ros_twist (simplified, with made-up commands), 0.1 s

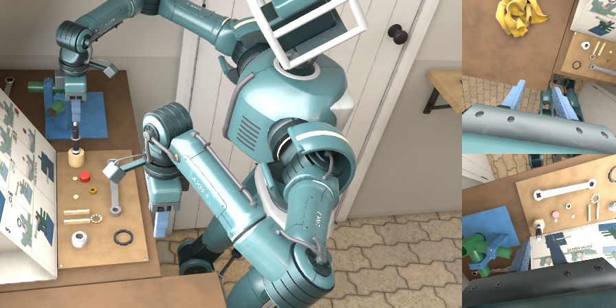R 485 -193 170, -1 0 -100, 0 100 0, 34. L 355 281 293, 0 0 -100, 1 -100 0, 56. Base. Camera 496 950 1040, -27 -72 -64, -96 22 16

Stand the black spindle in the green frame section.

right_twist: {linear: {x: 0.008, y: -0.003, z: -0.105}, angular: {x: 0.00, y: 0.00, z: 0.00}}
right_gripper: {position: 0.034}
left_twist: {linear: {x: 0.000, y: 0.000, z: 0.000}, angular: {x: 0.00, y: 0.00, z: 0.00}}
left_gripper: {position: 0.056}
cmd_vel: {linear: {x: 0.000, y: 0.000}, angular: {z: 0.00}}
